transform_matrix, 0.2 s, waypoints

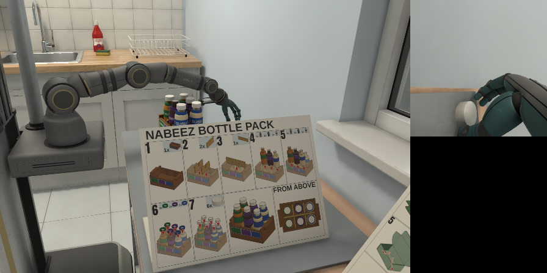R 733 173 31, 29 -25 -92, 78 63 7, 46, tips 13 10 105, 18 69 106, 3 68 106. Base. Camera 240 -1138 540, 25 89 -39, 97 -26 2
matrix: -0.561 0.777 0.286 0.733 0.738 0.626 -0.251 0.173 -0.374 0.070 -0.925 0.031; gripper: 0.046; thumb: 0.013 0.010 0.105; index: 0.018 0.069 0.106; middle: 0.003 0.068 0.106
base: 0.000 0.000 0.000

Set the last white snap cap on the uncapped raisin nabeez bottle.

matrix: -0.561 0.776 0.287 0.734 0.738 0.626 -0.251 0.173 -0.375 0.071 -0.924 0.023; gripper: 0.016; thumb: 0.013 0.018 0.105; index: 0.018 0.057 0.106; middle: 0.003 0.055 0.106
